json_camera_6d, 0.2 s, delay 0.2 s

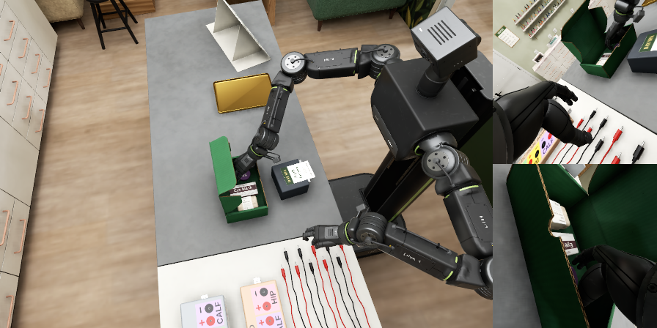R -11 35 1284, -12 33 94, -74 60 -30, 62, tips 12 2 105, 20 77 105, 5 76 105, -8 34 55, -18 33 50. L 225 232 993, -4 49 87, 99 15 -3, 60, tips 12 -3 104, 20 -76 105, 5 -75 105, -8 -34 56, -18 -33 50. Base. Camera 1156, -4 -50 -86
{"right": {"position": [-0.011, 0.035, 1.284], "rotation": [0.658, 0.732, -0.175, -0.744, 0.596, -0.303], "gripper": 0.062, "thumb": [0.012, 0.002, 0.105], "index": [0.020, 0.077, 0.105], "middle": [0.005, 0.076, 0.105], "ring": [-0.008, 0.034, 0.055], "little": [-0.018, 0.033, 0.050]}, "left": {"position": [0.225, 0.232, 0.993], "rotation": [0.146, -0.858, 0.492, 0.988, 0.148, -0.035], "gripper": 0.060, "thumb": [0.012, -0.003, 0.104], "index": [0.020, -0.076, 0.105], "middle": [0.005, -0.075, 0.105], "ring": [-0.008, -0.034, 0.056], "little": [-0.018, -0.033, 0.050]}, "base": [0.000, 0.000, 0.000]}

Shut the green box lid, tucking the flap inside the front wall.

{"right": {"position": [-0.016, -0.007, 1.213], "rotation": [0.658, 0.732, -0.175, -0.744, 0.596, -0.302], "gripper": 0.062, "thumb": [0.012, 0.002, 0.105], "index": [0.020, 0.076, 0.105], "middle": [0.005, 0.076, 0.105], "ring": [-0.008, 0.034, 0.055], "little": [-0.018, 0.033, 0.050]}, "left": {"position": [0.225, 0.232, 0.993], "rotation": [0.146, -0.858, 0.492, 0.988, 0.149, -0.034], "gripper": 0.060, "thumb": [0.012, -0.003, 0.104], "index": [0.020, -0.076, 0.105], "middle": [0.005, -0.075, 0.105], "ring": [-0.008, -0.034, 0.056], "little": [-0.018, -0.033, 0.049]}, "base": [0.000, 0.000, 0.000]}
